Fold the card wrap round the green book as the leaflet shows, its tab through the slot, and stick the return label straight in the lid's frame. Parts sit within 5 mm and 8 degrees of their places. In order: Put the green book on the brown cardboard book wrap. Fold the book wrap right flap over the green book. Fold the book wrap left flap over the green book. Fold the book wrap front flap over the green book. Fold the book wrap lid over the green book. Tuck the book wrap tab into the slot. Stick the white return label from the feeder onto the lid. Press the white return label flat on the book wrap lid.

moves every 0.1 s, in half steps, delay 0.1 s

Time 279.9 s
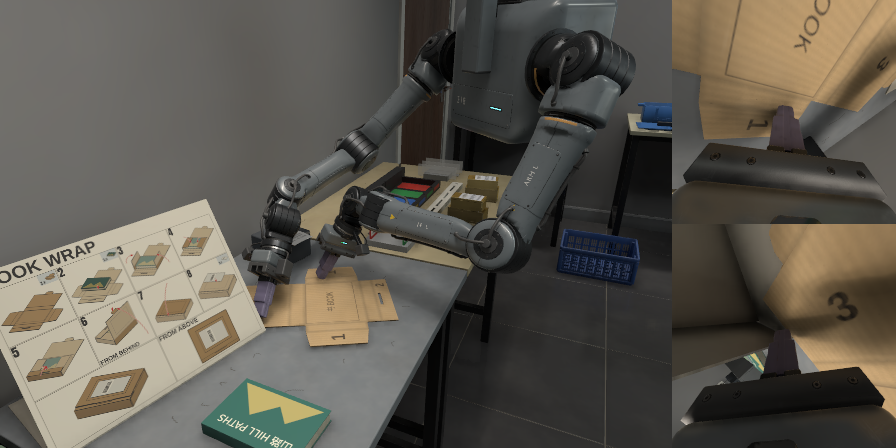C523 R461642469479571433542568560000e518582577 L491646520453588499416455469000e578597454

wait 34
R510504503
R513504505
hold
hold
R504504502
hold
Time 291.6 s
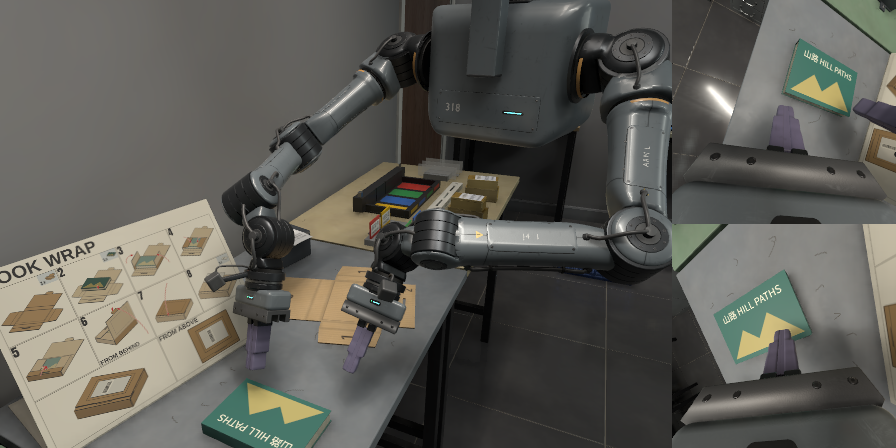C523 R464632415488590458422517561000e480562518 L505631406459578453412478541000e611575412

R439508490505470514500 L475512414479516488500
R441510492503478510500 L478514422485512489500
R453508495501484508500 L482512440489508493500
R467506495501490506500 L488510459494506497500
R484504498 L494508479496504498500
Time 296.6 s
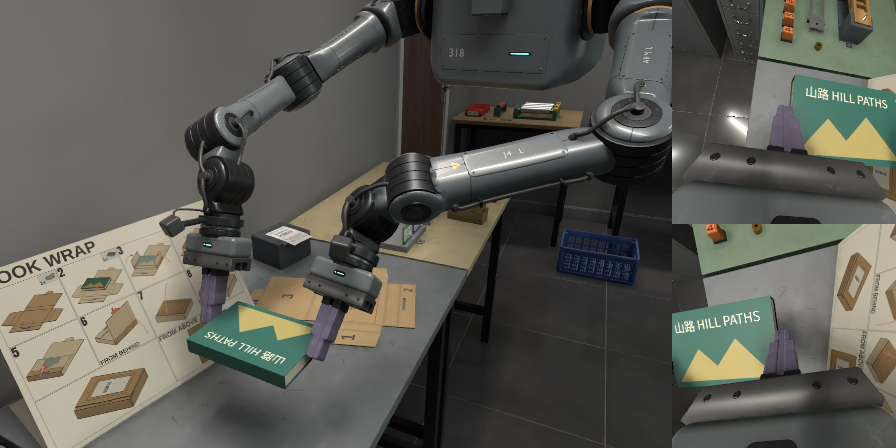C523 R454603410487591460411507545000e482526509 L495604388461574446415493552000e599535409

R506482495e504476498 L492480505e498474502
R508494495 L495492507
hold
hold
hold
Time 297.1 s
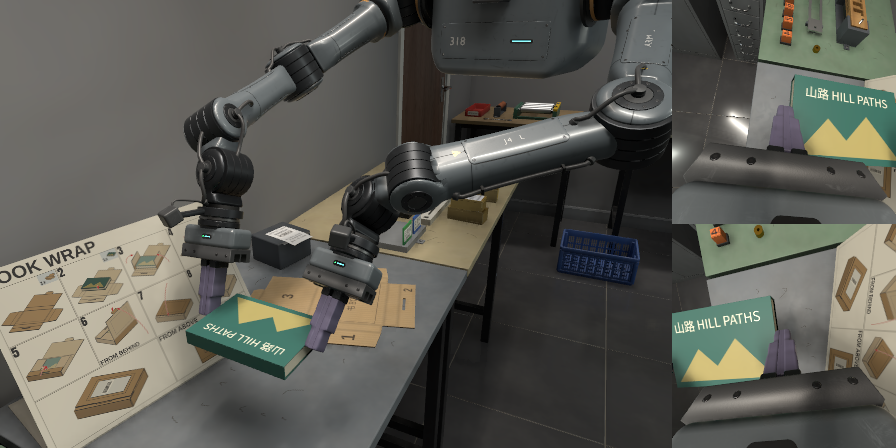C523 R454602410487591460411507544000e483523508 L495602388461574446415493552000e599532410

R516498516498504498500 L498498516502508502500
R526504540498512498500 L501502532502516502500
R537510565498518498500 L507508548500522502500
R544510574498522498500 L509508553500526502500
R546510580500524498500 L508508558502528502500
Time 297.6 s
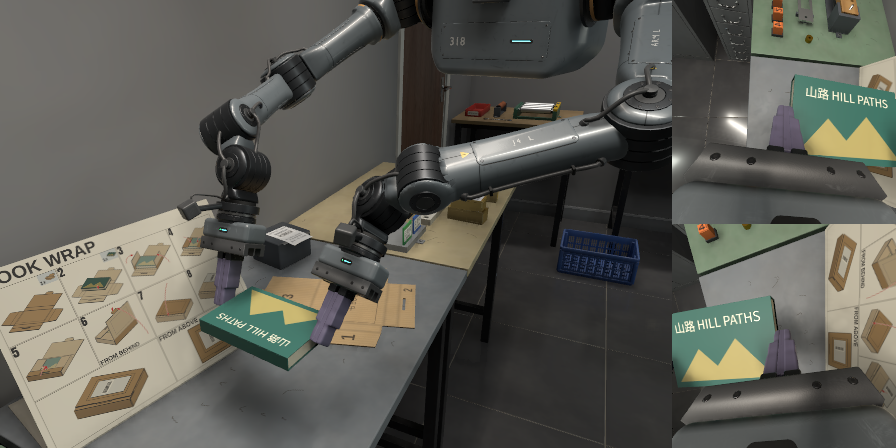C523 R459604423482590462418507556000e477530525 L497604396454574452423494563000e604532407

R546512580500526498500 L508510559502530502500
R548514580498526498500 L508512561502530502500
R550514579498524498500 L508514563502528502500
R548514580498524498500 L506516564502528502500
R548516578498526498500 L504516564502530502500
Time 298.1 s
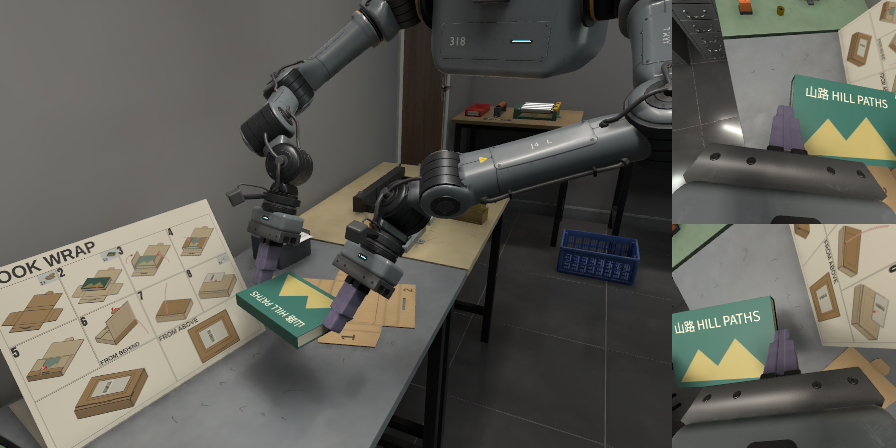C523 R471608446473590467434507575000e477538544 L501609410444575465441493580000e609531405

R550520577498526498500 L505518566502530502500
R550520575498526498500 L507520568502530502500
R550522575500526498500 L507522570502530502500
R550524575500526498500 L505524570502530502500
R552526573498526498500 L505526572502530502500
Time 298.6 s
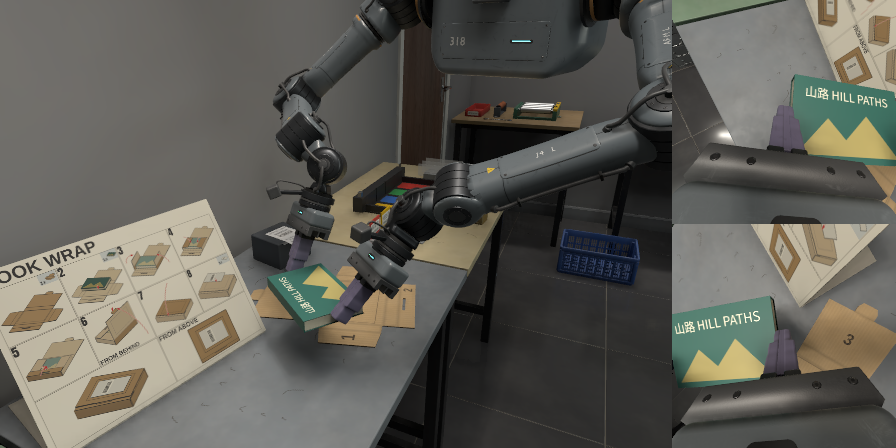C523 R483615468465591475455507589000e481545558 L503615426437575480463493593000e611532404

R550528573498526500500 L505528574502530502500
R550530573498526500500 L506530576502530502500
R551532571498526498500 L506532576502530502500
R551534571498526498500 L506534576502530502500
R551534569498526500500 L506536578502528502500
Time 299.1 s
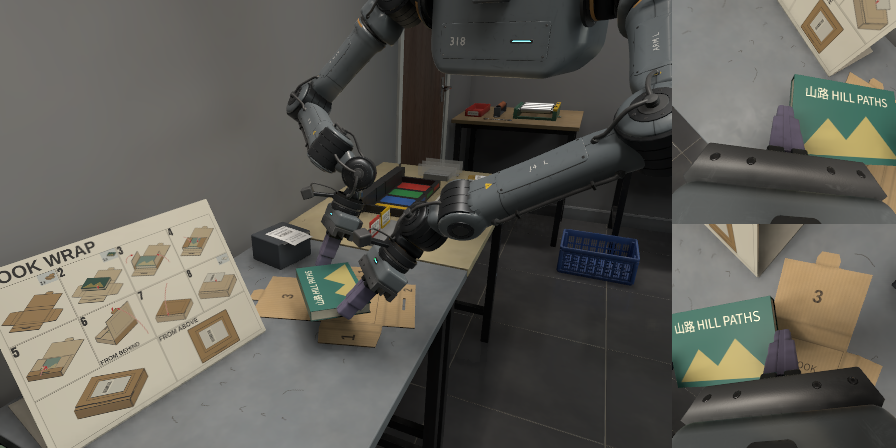C523 R497624490460590484478507597000e487549571 L505624443434575497488493599000e608535407

R549536567500526500500 L506538580502528500500
R549536567498528498500 L506538582502530500500
R551538567498528500500 L506538584502532502500
R547536564498526500500 L508538582502530502500
R539530550498520500500 L509532567504524500500
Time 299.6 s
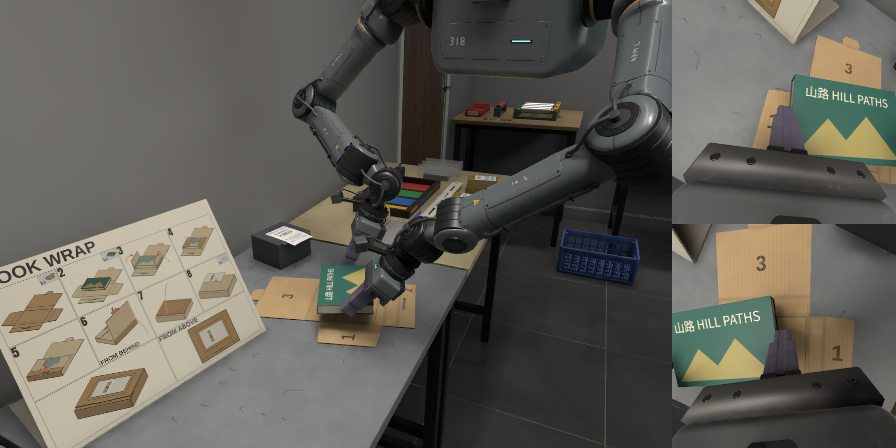C523 R510635509458590495503507600000e489550576 L507635462435575513513494599000e602540414

R526520534498514500500 L505522552504516500500
R514510515498508500500 L503512532502510500500
R504504504498504500500 L502504520502506500500
R500500496 L503500512502504500500
hold
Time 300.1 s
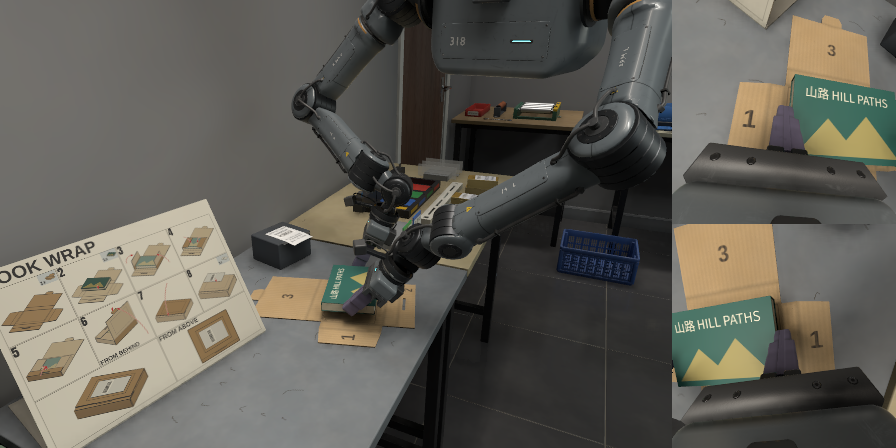C523 R514639515457590498511507599000e489549576 L507639469436575519521493598000e600542417

hold
L501498510
R499498494 L501500510
R501508494498502500500 L501510508502504500500
R501518492498504500500 L501520508
R499520492 L501522508502504500500
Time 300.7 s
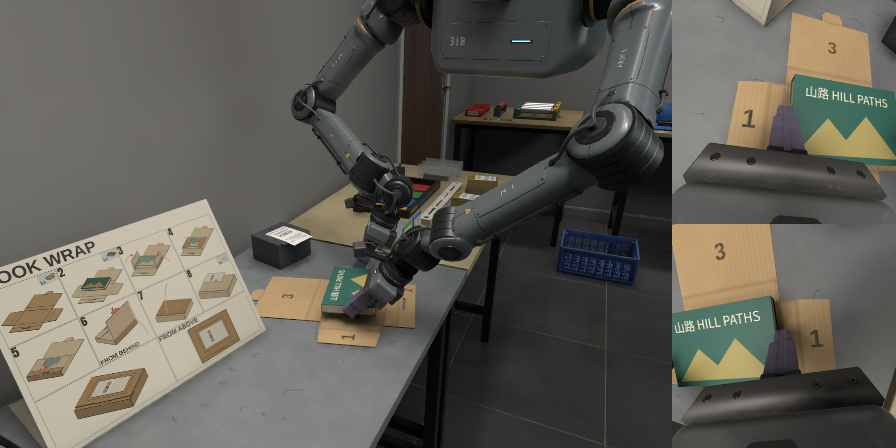C523 R515641515457590499512507599000e489550574 L507641468437575519522493597000e600543418

R500516496 L501516508
R500508504 L500508500
R501498514 L499500488
R505492526499500494500 L497496470499500492500
R509492533501500486500 L496494462496500482500
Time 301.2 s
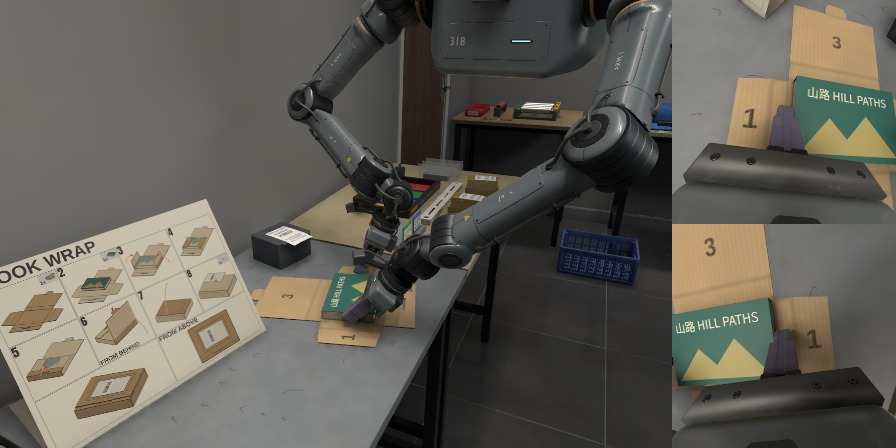C523 R516643518459591499513507599000e486548573 L507643466439576520523492597000e599542418

R512498535500500480500 L494496464491500475500
R511502533500500478500 L499502466491498469500
R511504531500500476500 L499504468491498467500
R515504529500502476500 L501504466489498467500
R515502529502502476500 L501504468489498469500
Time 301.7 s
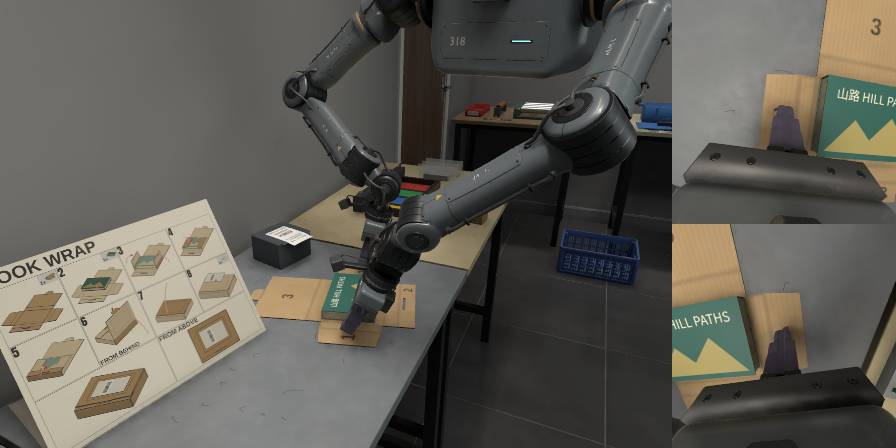C523 R519643527478598499515505599000e482541582 L507644456462591512520495598000e588536420

R515504531502500476500 L501502466491498469500
R513504531500500476500 L501504468491498467500
R511504531500500476500 L499504468489498469500
R511504527500500480500 L499504474491498473500
R510506519500502484500 L502504478492498479500
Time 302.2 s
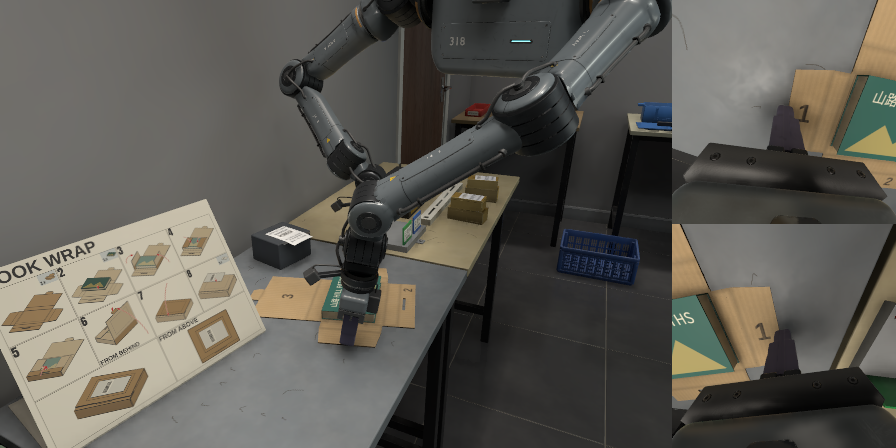C523 R523644535500600499516501599000e480534589 L506645447488599504517498599000e574532433

R507504511501500490500 L503504486495500486500
L501502494497500494500
R502500500500500498500
hold
hold
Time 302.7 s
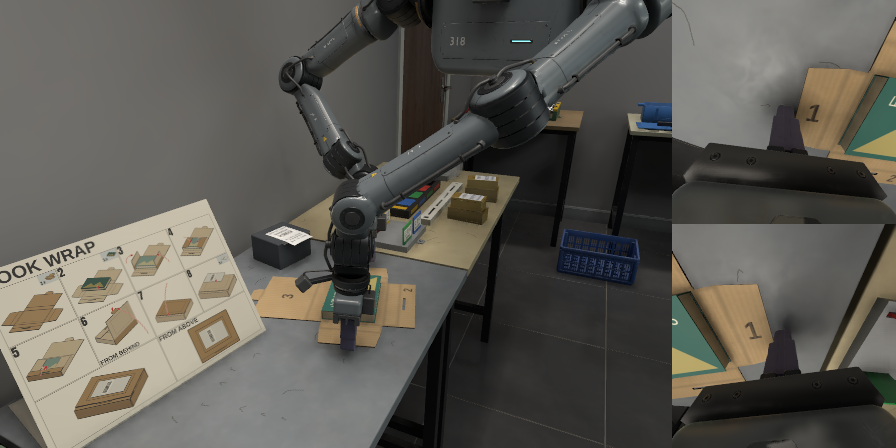C523 R524644536505600499516500599000e480533590 L507645446495600501516500599000e570532439

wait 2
R498506498 L498504502
R498514496 L499510506500500498500
R499516494 L501514508
R501514494500500502500 L501512508
R499510486 L501508512
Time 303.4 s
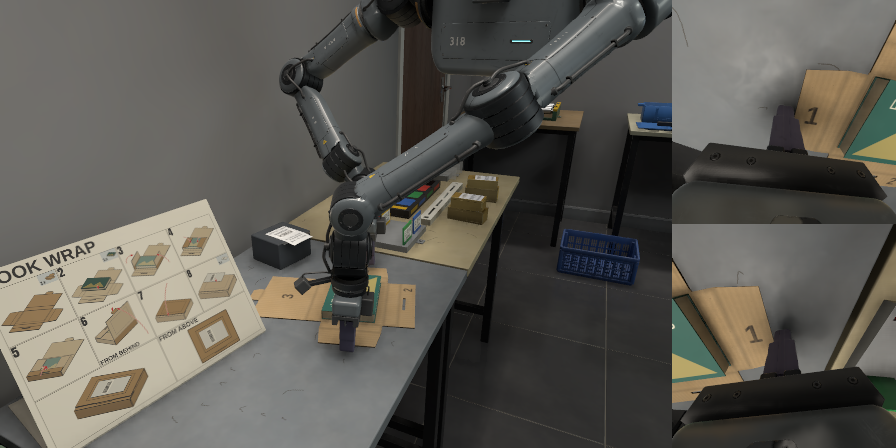C523 R523647535505600499516500599000e481535588 L507647447496600501516500599000e569533444

R498502482 L502502518
R497494486 L502496516
R497490490 L501490512
R497486490 L501486512
R497482490 L501486512
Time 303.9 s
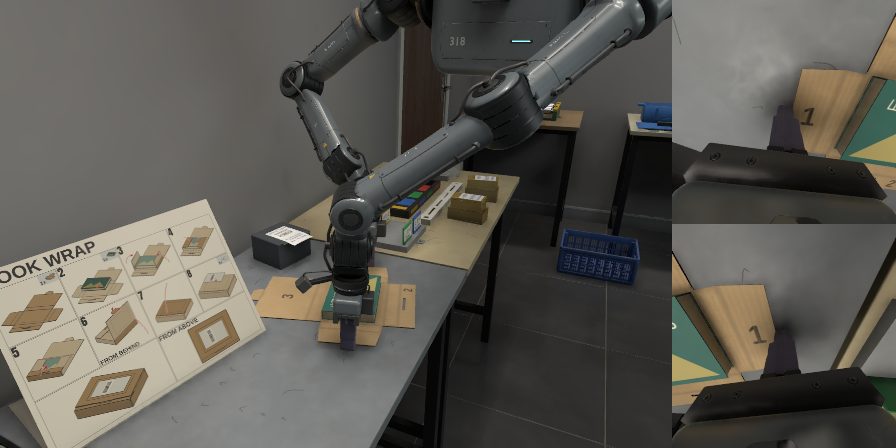C523 R523647534504600501516499599000e481536587 L507646448495600499516501599000e569532442

R497478488 L501482512
R497476486 L501476514
R496472482 L502472516
R496472480 L502474518
R496472478 L502474520
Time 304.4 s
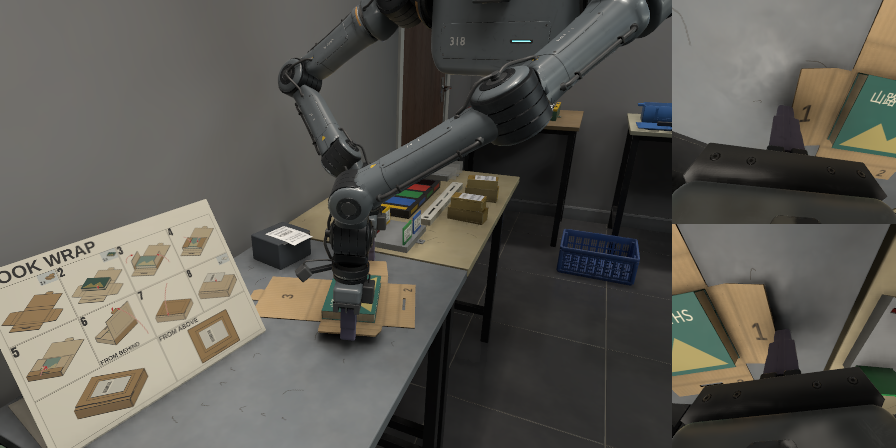C523 R523641532504600501516499599000e479534587 L507640450495600500516501599000e570529436

R496474478 L502474522
R496480480 L502480520
R497488486 L501490514
R500500504 L497502494
R504514524 L495514474
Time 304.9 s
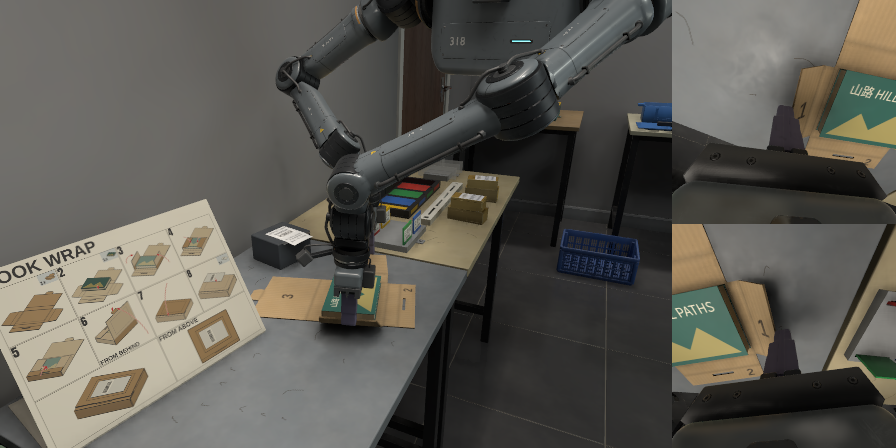C523 R523636529504600500516499599000e479533586 L508636452496600500516501599000e571528434

R506528536 L495528466
R505538532 L497538470
R502540518 L498540484
R500536504 L500536496
R500524498 L500524500
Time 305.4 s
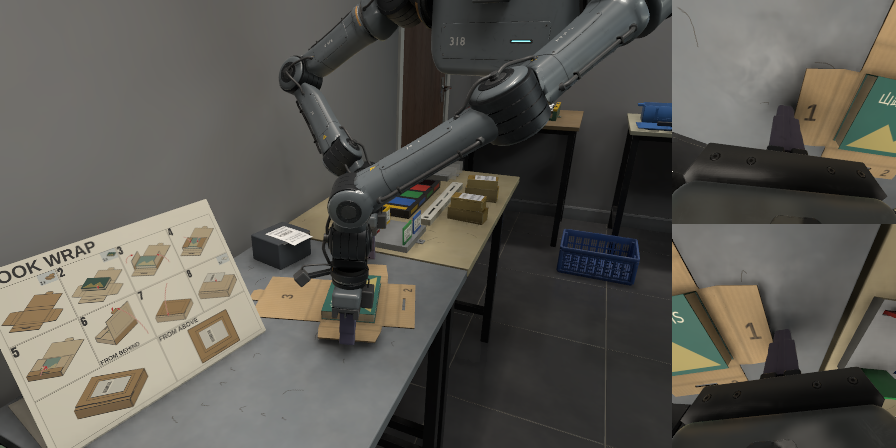C523 R524645536504600500516500599000e481534590 L507644446496600501516500599000e569532441

R502512500 L500512500
hold
hold
hold
hold
R497502486 L501502510
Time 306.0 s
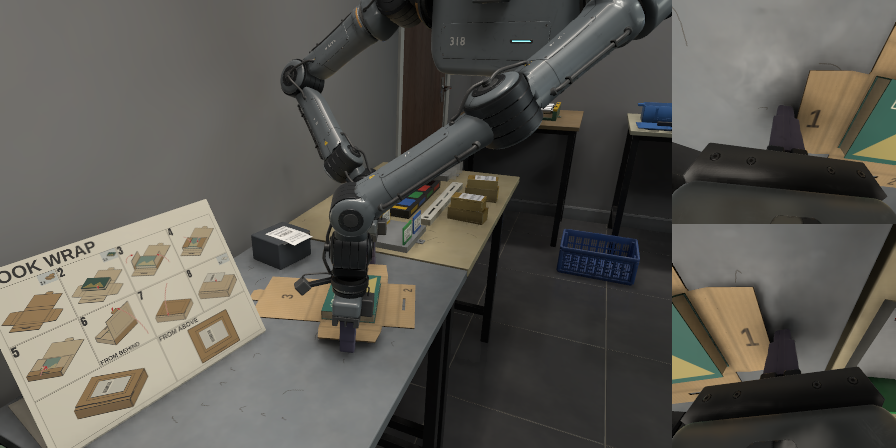C523 R524647536504600499516500599000e481535589 L507647446496600501516500599000e569533443

R493502475500502498500 L502504518500500502500
R494492479 L502492516
R497476486 L501478510
R496466482 L501468514
R496464478 L502464520
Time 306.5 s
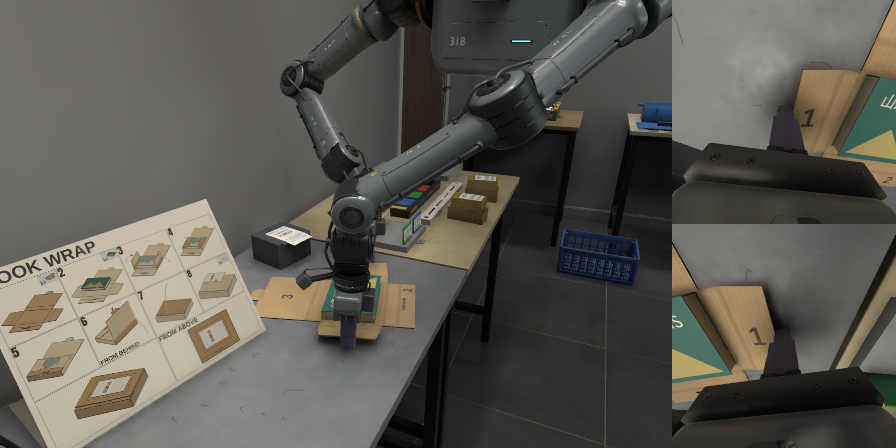C523 R523644533505600500516499599000e480535588 L507644449495600500516501599000e570531438

R495464474 L504464524
R493468471e488494481 L505468528
R492472465 L505472532
R492474461 L506476536
R492482457 L506482540
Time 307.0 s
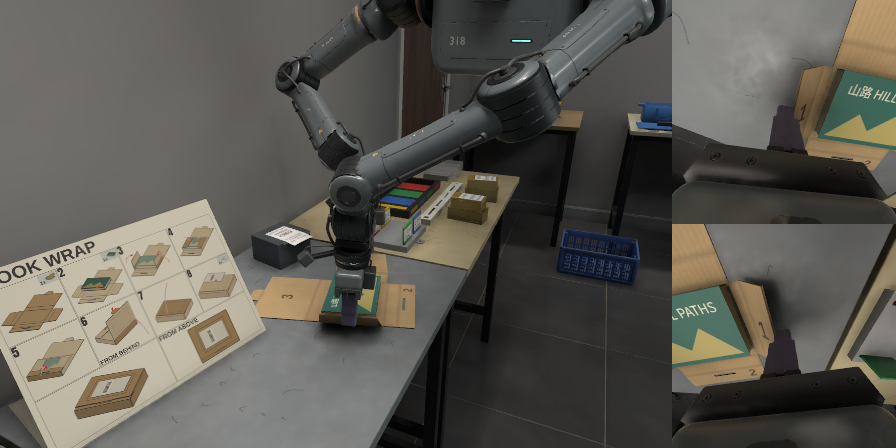C523 R522635526505600500516499599000e478534583 L508635455494600500516501599000e571527433

R494488456 L506486544
R496492458498500498500 L504492544505500506500
R498494458497500494500 L502496544507502511500
R502498456497500490500 L500500540510502515500
R502502458499500486500 L498502542512502519500
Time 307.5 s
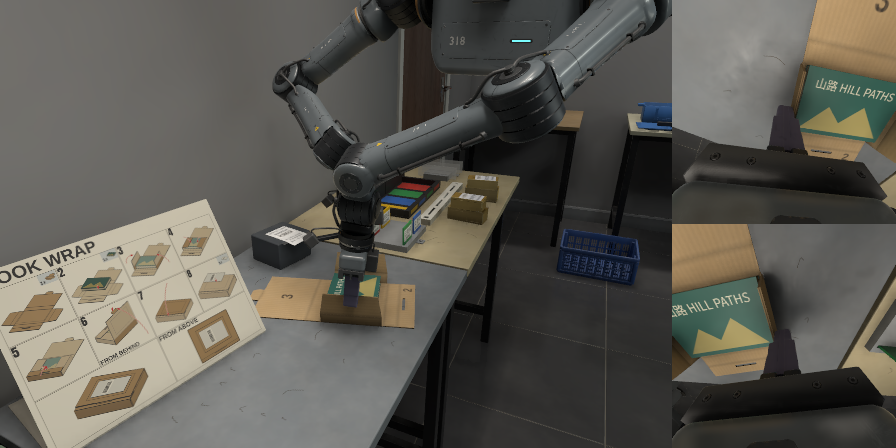C523 R521632515508600498516500599000e477537575 L509632466489599504517498598000e574529430

R500508460498500484500 L500508540512500523500
R498514462496500484500 L504514540515502525500
R498520464494500482500 L504522536515504527500
R497524468494500481500 L505526532515504529500
R498524478496500484500 L504524522511502525500
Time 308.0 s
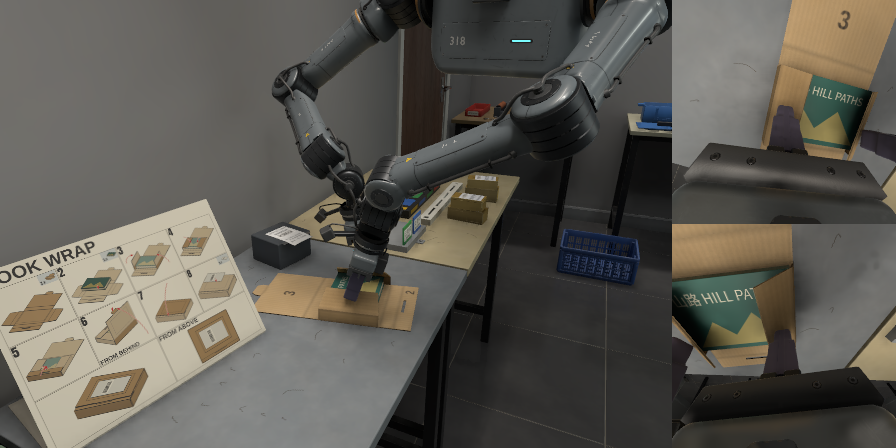C523 R520636506524597496517500599000e478539571 L509636476467593516520491597000e585535423

R499518488497500490500 L505522512506500519500
R500512496497500494500 L502516504503500512500
R500508500 L502510502
hold
R500502500500500500500
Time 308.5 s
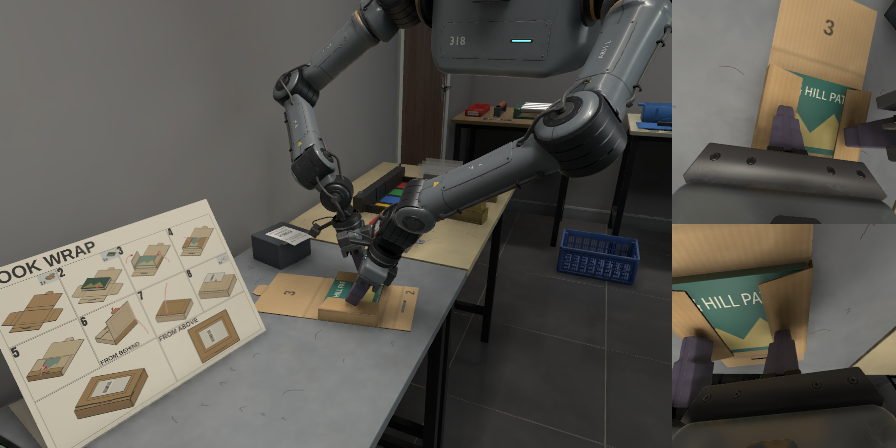C523 R520639503531595495517500599000e478540570 L510639478456588519522490597000e590538422

hold
hold
hold
R496498500500510500540
R490496499500518500540
R480496498500514500540
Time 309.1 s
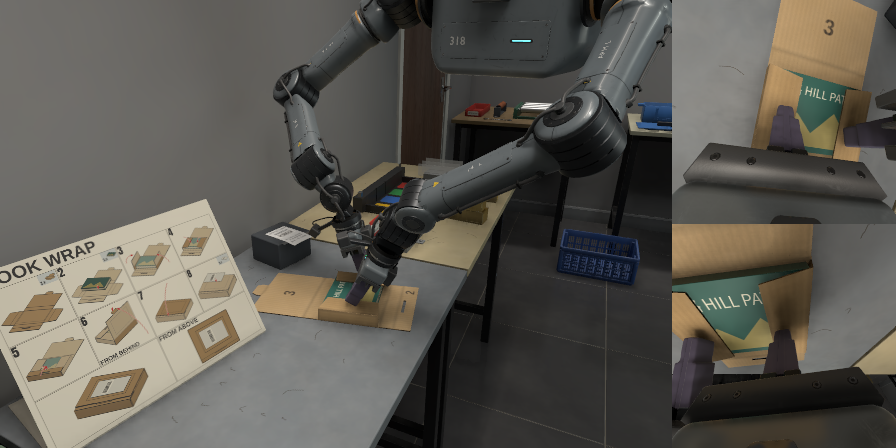C523 R520639503531595493521500598000e478540571 L510639478456588519522489597000e590538422

R469498495500506500540
R459498490500500500540
R457498488500500500540
R458500486500500500540
R464502484500500500538
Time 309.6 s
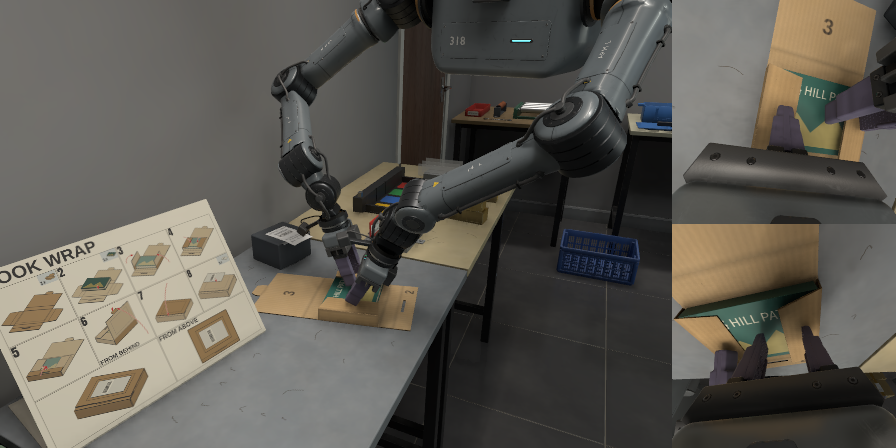C523 R510638500531595492526500597063e477538570 L510639478456587520522489597000e590538422

R472502483
R480502480500498502500
R488502479
R494500481
R497500486 L502500500
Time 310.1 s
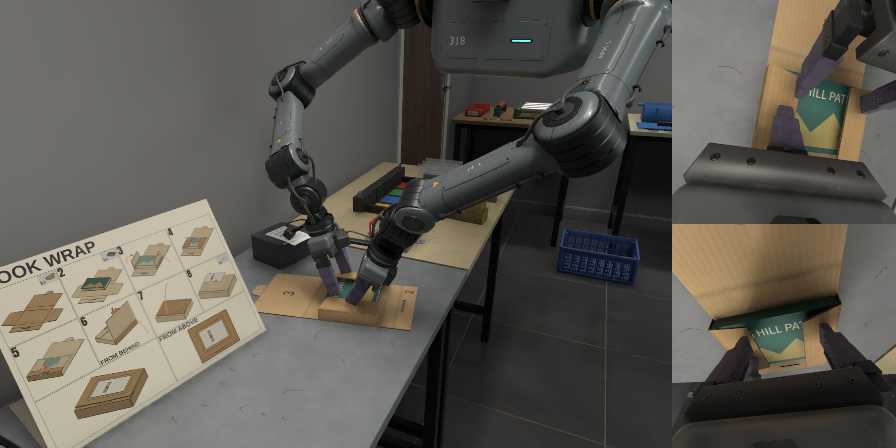C523 R504638495530595493525499597094e476538565 L509639478456587520522489597000e590538422

R499502492 L502494498
R500502500 L501496494
R503500506 L499500488500500500500
R503502508 L499502488
hold
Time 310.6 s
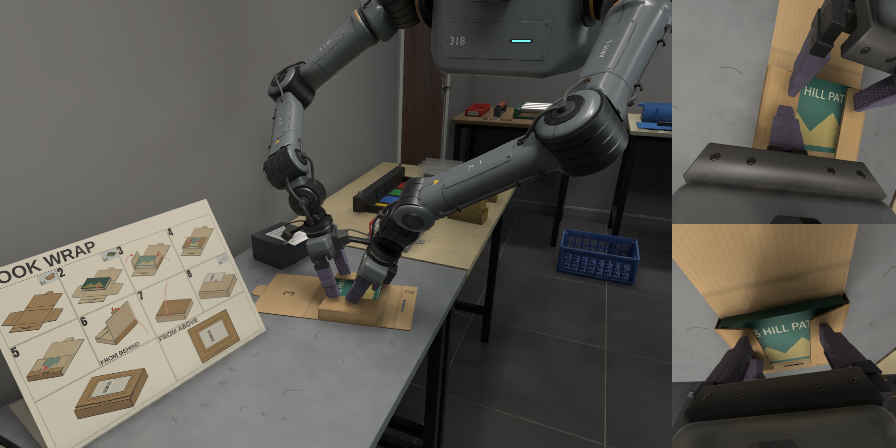C523 R504638494530595492525500597094e476538565 L509638477456587520522489597000e590538421

R502504502 L500508496
R502506502 L500514496
R502512502
R502516502
R500518502
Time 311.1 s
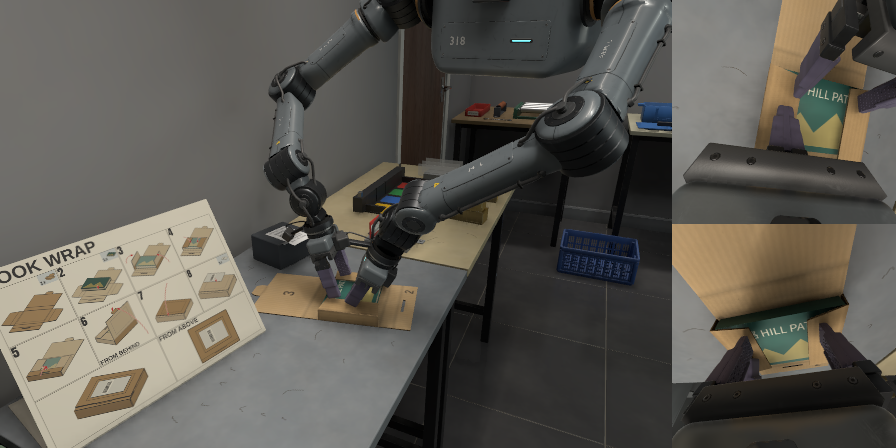C523 R504640495530595492525500597094e477539565 L509639477456587520522489597000e590538421

R500516500
hold
R500516502
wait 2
R500502502
R498490504500498500500
R499488508
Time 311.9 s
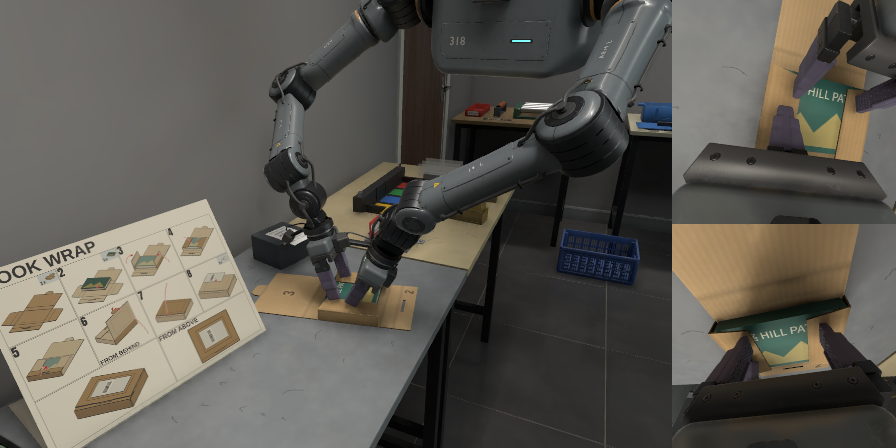C523 R504639495531595493525499597094e476539565 L509639477456587520522489597000e590538421

R499492510
hold
R502502502
R502504500
R502506500
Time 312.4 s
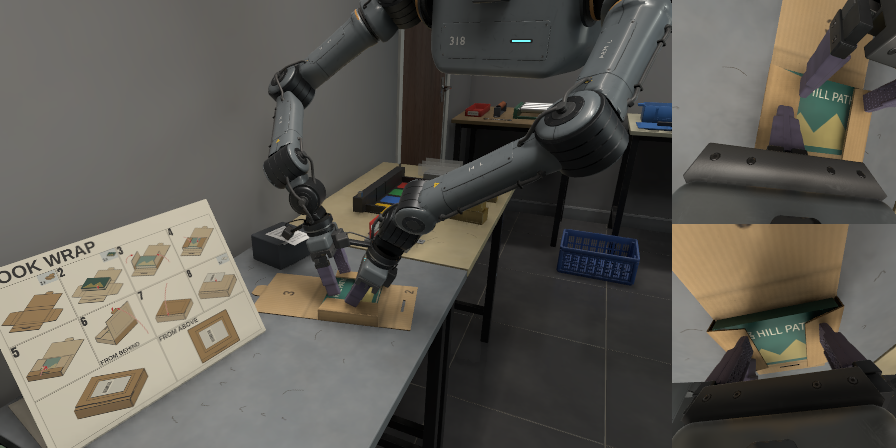C523 R504638496530595493524499597094e476538566 L509639477456587520522489597000e590538421

R502512500
R502516500
R502518502
R502516502
R502518502
